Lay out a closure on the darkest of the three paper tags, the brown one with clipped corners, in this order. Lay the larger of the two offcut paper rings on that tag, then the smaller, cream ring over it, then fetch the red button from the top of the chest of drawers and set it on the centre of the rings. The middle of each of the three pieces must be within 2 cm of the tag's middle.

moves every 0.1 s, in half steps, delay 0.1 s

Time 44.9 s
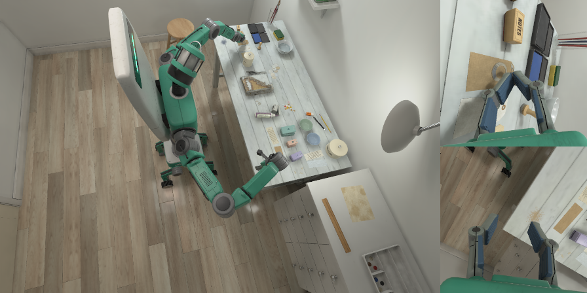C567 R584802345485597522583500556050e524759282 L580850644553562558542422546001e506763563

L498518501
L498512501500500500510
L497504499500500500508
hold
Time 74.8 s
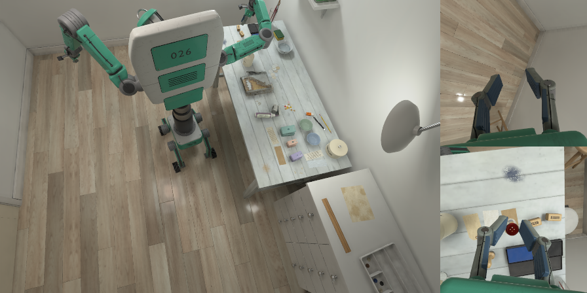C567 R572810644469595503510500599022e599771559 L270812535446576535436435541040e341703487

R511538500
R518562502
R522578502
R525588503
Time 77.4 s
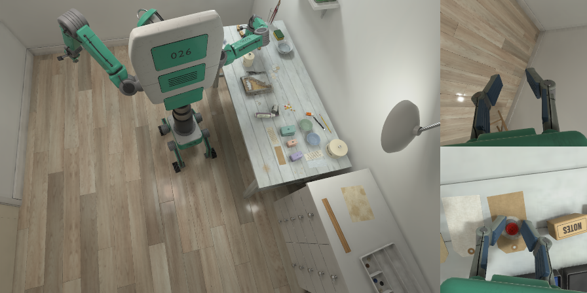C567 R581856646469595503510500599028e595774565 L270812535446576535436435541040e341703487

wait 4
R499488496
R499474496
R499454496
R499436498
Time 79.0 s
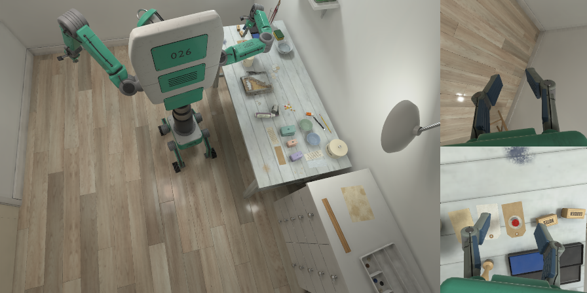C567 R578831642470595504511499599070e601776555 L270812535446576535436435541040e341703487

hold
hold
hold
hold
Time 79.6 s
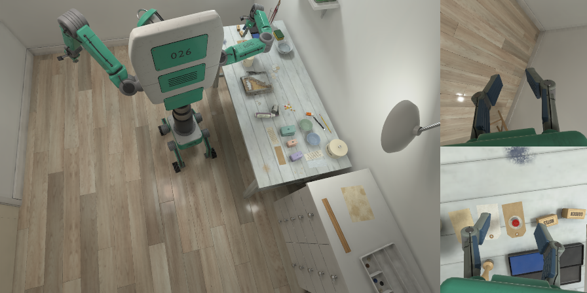C567 R578831642469595504511500599070e601776555 L270812535446576535436435541040e341703487

done
